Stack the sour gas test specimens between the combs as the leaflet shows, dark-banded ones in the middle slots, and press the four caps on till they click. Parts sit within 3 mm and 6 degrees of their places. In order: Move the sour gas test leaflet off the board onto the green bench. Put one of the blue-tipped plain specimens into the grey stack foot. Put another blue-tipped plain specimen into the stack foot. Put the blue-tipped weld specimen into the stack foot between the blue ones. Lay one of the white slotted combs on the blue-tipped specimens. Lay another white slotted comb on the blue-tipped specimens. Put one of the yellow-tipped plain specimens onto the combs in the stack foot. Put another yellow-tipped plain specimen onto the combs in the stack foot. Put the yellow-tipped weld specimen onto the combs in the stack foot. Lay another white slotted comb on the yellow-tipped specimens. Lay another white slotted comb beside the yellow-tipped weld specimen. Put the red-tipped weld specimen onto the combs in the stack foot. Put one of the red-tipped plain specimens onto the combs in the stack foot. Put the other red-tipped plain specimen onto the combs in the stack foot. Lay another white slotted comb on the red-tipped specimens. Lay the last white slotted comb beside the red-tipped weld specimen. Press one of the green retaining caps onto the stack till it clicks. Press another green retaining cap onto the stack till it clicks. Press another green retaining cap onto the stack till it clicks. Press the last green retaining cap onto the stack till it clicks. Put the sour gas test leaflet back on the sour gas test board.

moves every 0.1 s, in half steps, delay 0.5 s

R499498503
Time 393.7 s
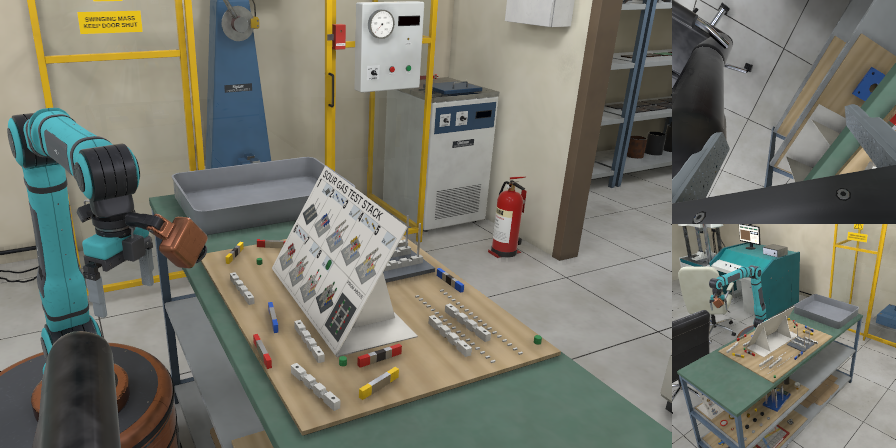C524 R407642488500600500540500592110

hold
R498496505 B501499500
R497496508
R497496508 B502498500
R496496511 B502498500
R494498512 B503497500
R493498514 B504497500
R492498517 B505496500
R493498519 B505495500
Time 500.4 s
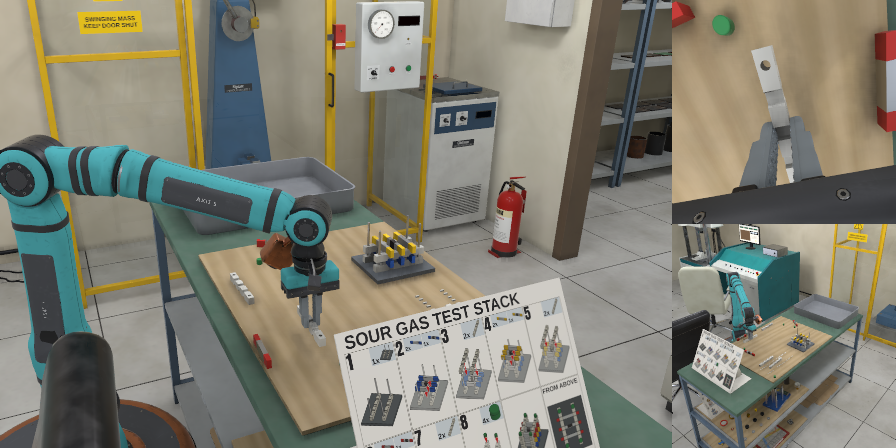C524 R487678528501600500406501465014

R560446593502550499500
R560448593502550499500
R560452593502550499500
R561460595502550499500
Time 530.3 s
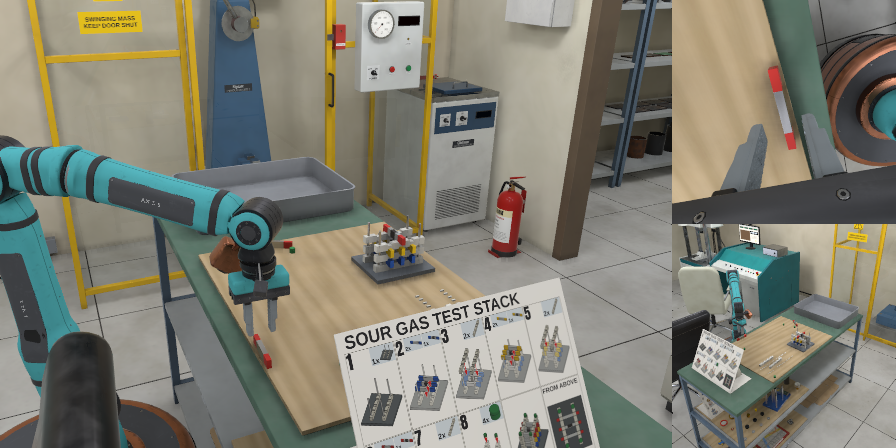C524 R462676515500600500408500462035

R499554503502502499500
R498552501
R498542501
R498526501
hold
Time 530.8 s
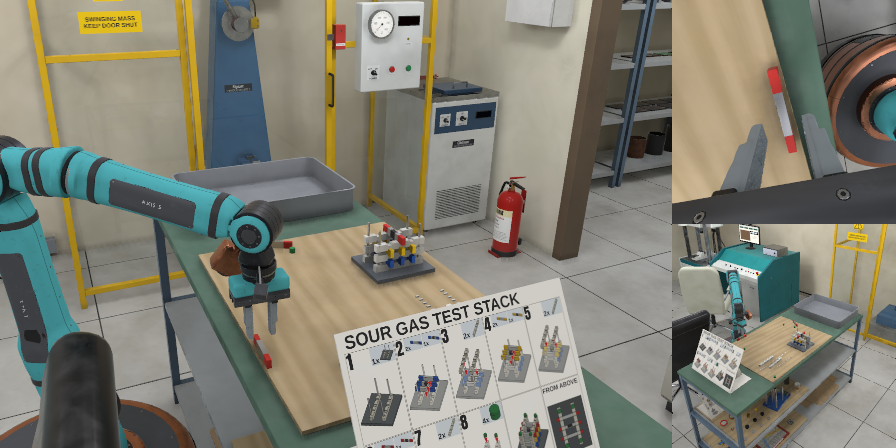C524 R462679515500600500408499462035

hold
hold
R497498499500500500466
hold
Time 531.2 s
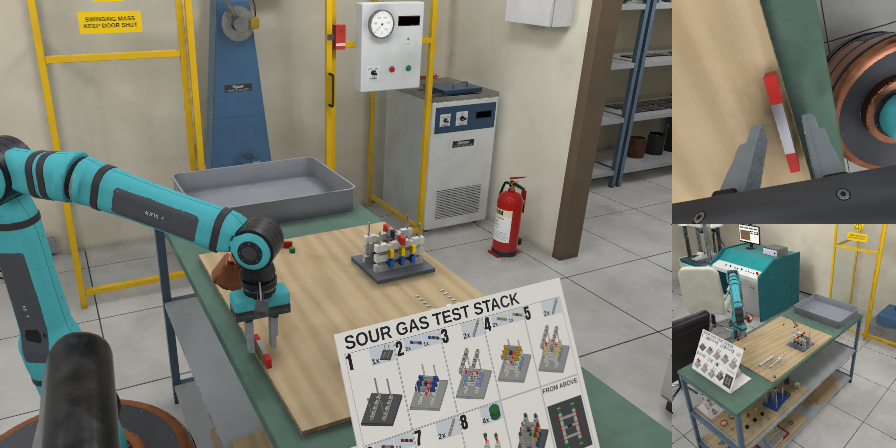C524 R463687515500600500407500463035

hold
R498498501
R498494501
R499476503
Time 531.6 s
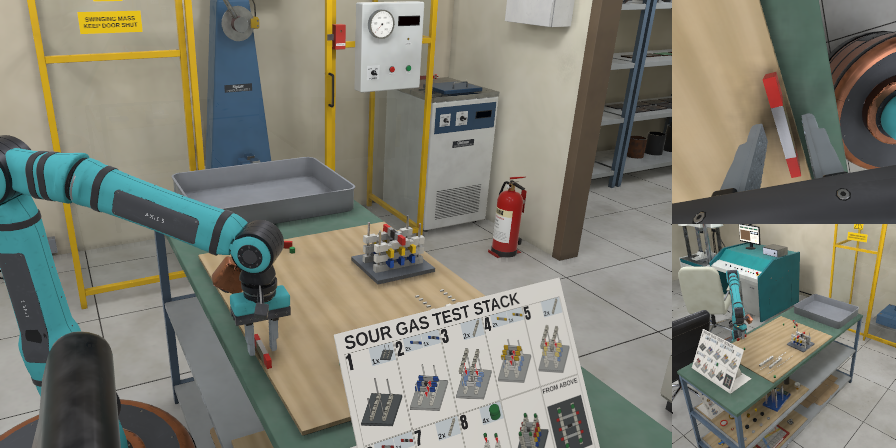C524 R463688515500600500407500463035

R500454504
R510432515
R521422530499498498500
R536430554
R552442577
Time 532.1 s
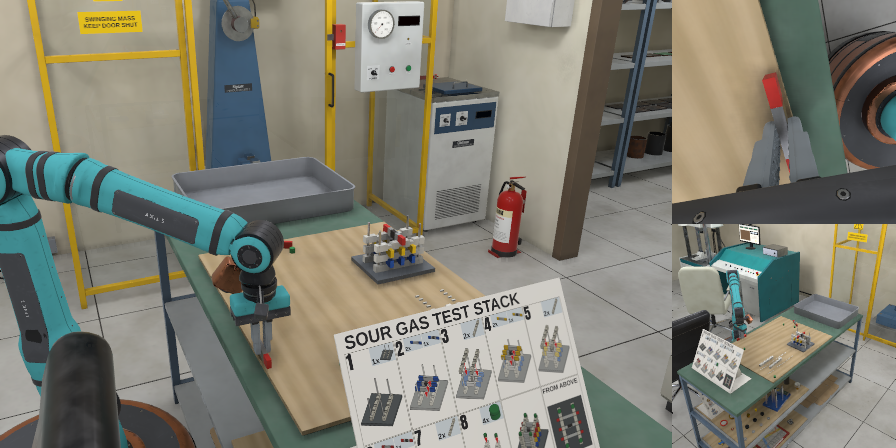C524 R463688515500600500407500463010

R566454597
R574460609
R579462615
R582462618502498499500
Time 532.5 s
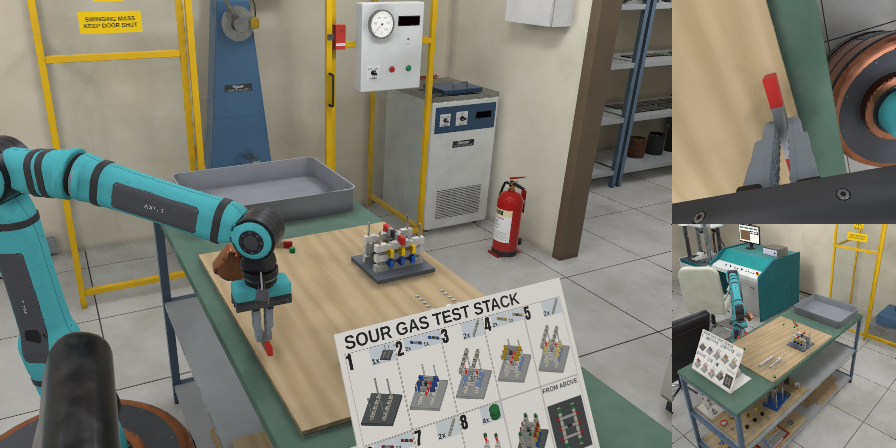C524 R464680517500600500407500463010

R583462620
R581462621
R581464621502498499500
R581464621
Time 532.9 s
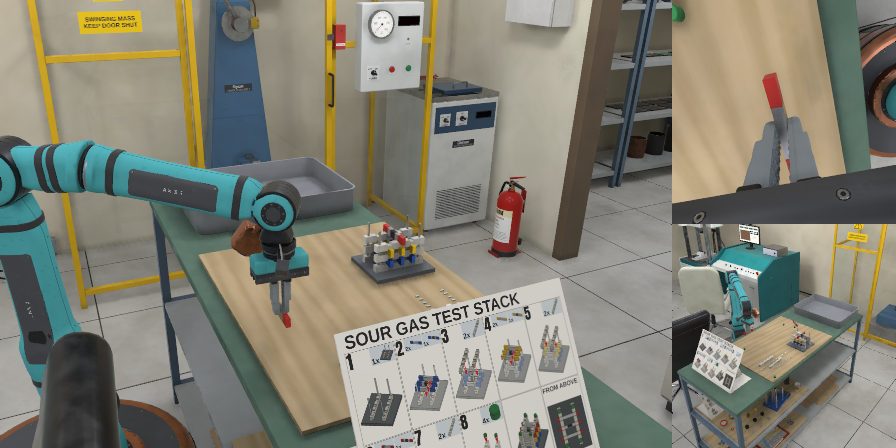C524 R473672530500600499407500462010

R582464618
R582462618502498499500
R582462618
R581462619
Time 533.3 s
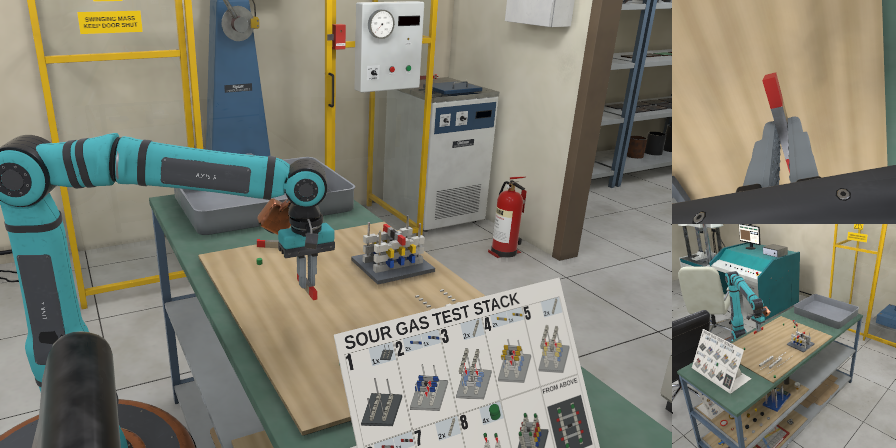C524 R486666548500600500408500461010

R582464618500498500500
R582464618
R582464618
R580464617502498499500
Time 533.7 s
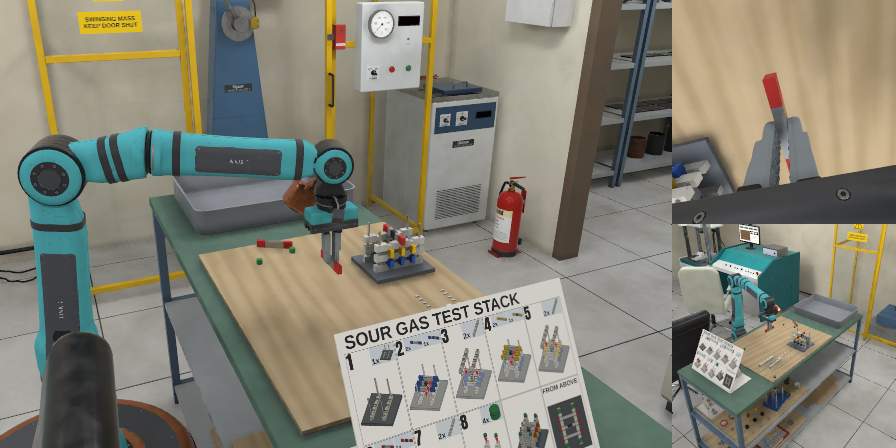C524 R499661567500600500408500461010

R575476613
R571492604
R558526585502498499500
R543556564
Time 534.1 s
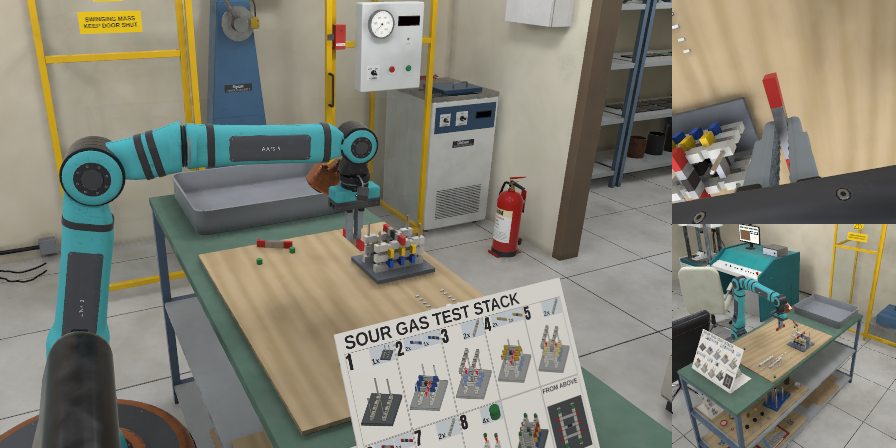C524 R512655586500600500408500460010

R525568539
R511564519
R503542507
hold
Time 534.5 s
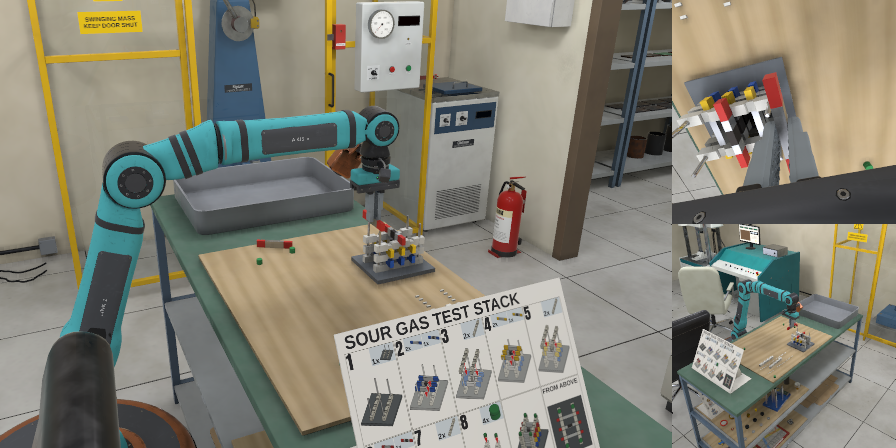C524 R524651604500600500409500459010

hold
hold
R497498499
hold
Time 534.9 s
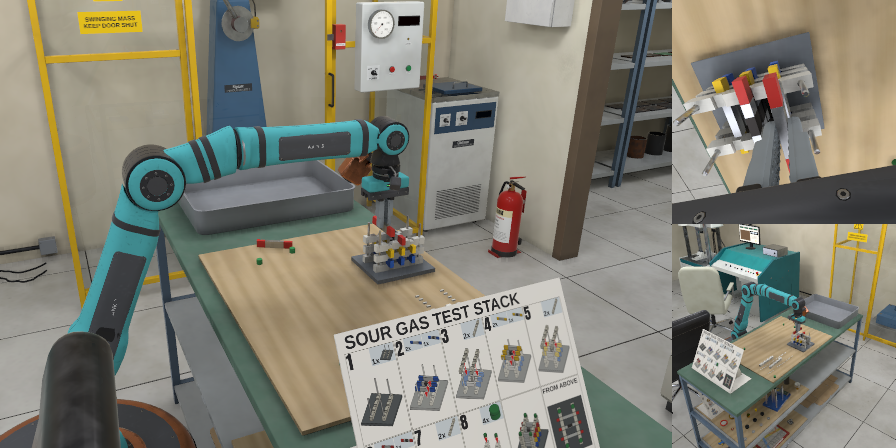C524 R530661612500600500409500459010

hold
hold
R496496497
R496498497
R496502495
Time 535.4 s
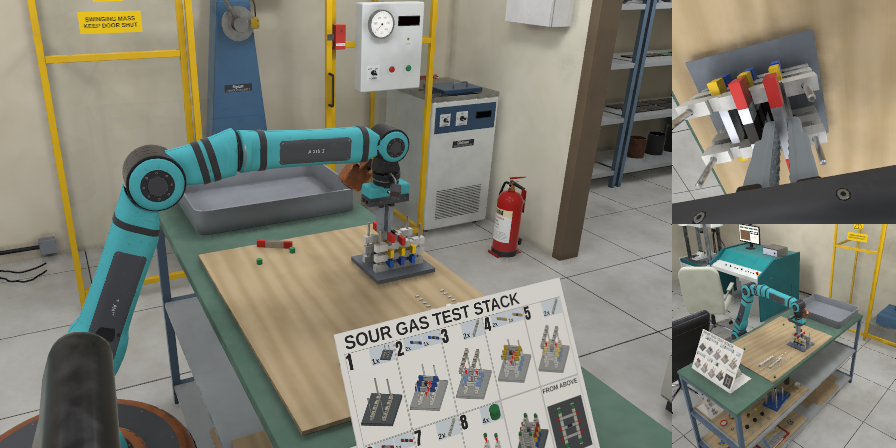C524 R531664612500600500409500459010

R496506497
R496510497
R497512499
R497510499
R497504499499498498500
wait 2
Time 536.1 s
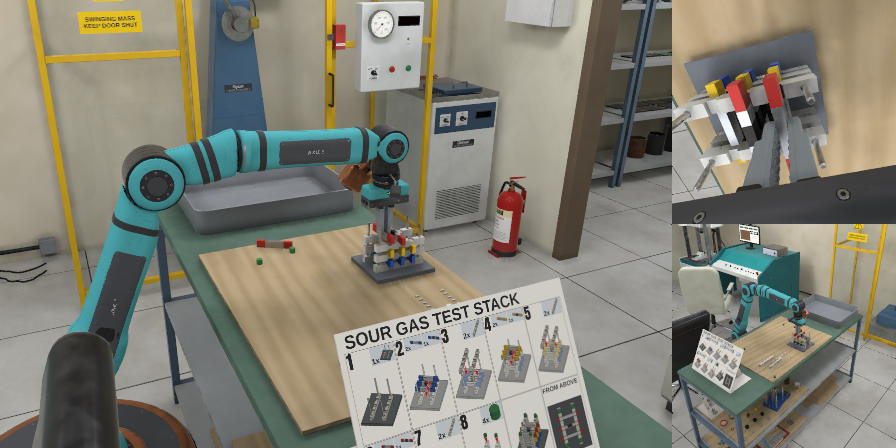C524 R530665612500600500409500459010

hold
R497498499498500501512
hold
hold
